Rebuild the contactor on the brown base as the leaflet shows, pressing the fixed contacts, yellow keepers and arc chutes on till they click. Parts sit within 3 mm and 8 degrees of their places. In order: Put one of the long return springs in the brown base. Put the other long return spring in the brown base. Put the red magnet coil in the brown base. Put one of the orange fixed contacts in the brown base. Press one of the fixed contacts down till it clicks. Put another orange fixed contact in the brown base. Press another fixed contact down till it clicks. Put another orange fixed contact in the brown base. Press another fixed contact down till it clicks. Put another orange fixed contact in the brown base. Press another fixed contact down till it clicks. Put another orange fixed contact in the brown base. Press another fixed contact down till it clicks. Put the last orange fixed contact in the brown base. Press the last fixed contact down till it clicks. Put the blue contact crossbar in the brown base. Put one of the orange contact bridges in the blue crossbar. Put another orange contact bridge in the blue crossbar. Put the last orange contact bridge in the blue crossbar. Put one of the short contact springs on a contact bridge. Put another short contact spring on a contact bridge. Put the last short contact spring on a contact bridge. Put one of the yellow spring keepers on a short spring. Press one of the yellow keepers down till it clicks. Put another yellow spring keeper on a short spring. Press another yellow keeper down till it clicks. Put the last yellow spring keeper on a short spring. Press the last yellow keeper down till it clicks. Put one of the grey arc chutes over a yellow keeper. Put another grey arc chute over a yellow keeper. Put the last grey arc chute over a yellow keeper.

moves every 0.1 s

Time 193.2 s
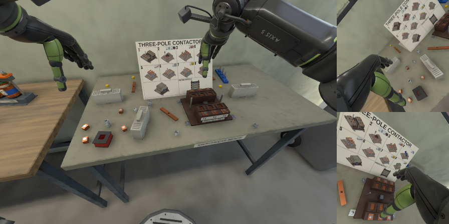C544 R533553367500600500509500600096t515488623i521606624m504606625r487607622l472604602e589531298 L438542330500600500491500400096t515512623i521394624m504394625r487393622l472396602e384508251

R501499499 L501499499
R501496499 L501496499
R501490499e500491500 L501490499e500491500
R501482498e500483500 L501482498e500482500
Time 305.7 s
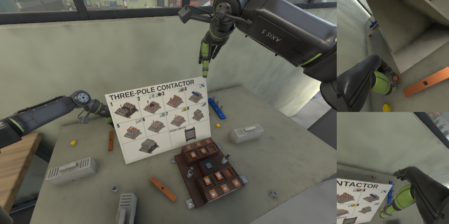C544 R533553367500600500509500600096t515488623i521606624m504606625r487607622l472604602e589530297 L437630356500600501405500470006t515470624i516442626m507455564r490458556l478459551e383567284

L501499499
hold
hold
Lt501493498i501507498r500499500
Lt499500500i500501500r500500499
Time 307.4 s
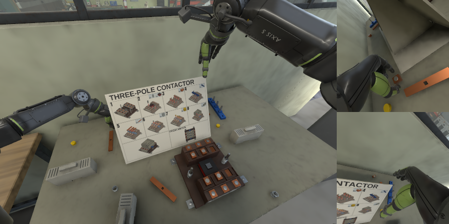C544 R533553367500600500509500600096t515488623i521606624m504606625r487607622l472604602e589530297 L436628356500600499405500469022t515479624i516427625m506457574r490460566l478461559e383567284

L500475499493497498500
L500475500486495495500
L499482501485494494500
L499491501489496496500
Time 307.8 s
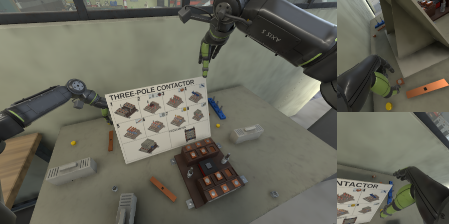C544 R533553367500600500509500600096t515488623i521606624m504606625r487607622l472604602e589530297 L436619356508598482407500462022t515479624i516427625m506457574r490460566l478461559e385565287

L499497500494498498500
L500498499
hold
hold
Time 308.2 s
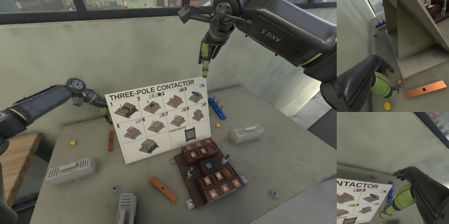C544 R533553366500600500509500600096t515488623i521606624m504606625r487607622l472604602e589530297 L436619356509597479408500461022t515479624i516427625m506457574r490460566l478461559e386565289

hold
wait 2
L501500499
hold
hold
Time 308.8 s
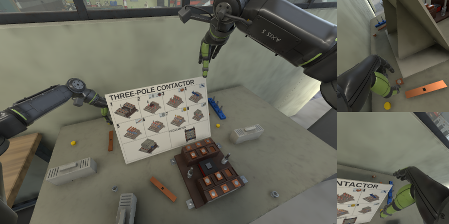C544 R533553367500600500509500600096t515488623i521606624m504606625r487607622l472604602e589530297 L436619356509597479408500461022t515479624i516427625m506457574r490460566l478461559e386565289

hold
L501508499t500499500i500502500
L501517499500501500500t500494499i500506499m500500499r500500499
L501520499t500499500i500501500m500499500r500500501
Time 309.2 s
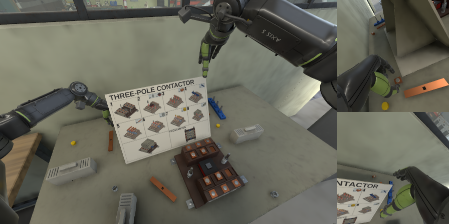C544 R533553367500600500509500600096t515488623i521606624m504606625r487607622l472604602e589530297 L436624356509597478407500462018t515476624i516430625m506457573r490460565l478461559e387567289

L501518499t500495499i500505499m500500499r500500499
L501513499t500499500i499502500m500500501r500500501e503503503
L501509498t500497500i500503500r500500499
Lt500500501i500500501r500500501
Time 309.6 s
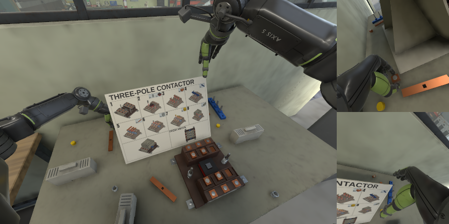C544 R533553366500600500509500600096t515488623i521606624m504606625r487607622l472604602e589530297 L436630356509597478407500462014t515474624i516432625m506457574r490460566l478461559e387569290

Lt500497500i500503500r500500499
L501499499t500501500i499500500r500500501
hold
Lt500497500i500505500
Li500505500
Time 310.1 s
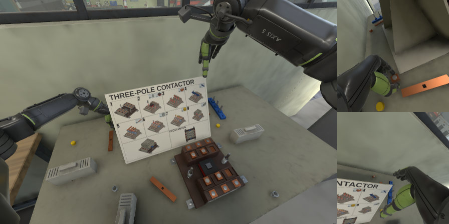C544 R533553367500600500509500600096t515488623i521606624m504606625r487607622l472604602e589530297 L436630356509597478407500462011t515472624i515435626m506457574r490460566l478461559e387569289

Li501505500
Lt500497500i501505500
Lt499497500i500505500
Li500502500
Lt500498499i500504498r500500499
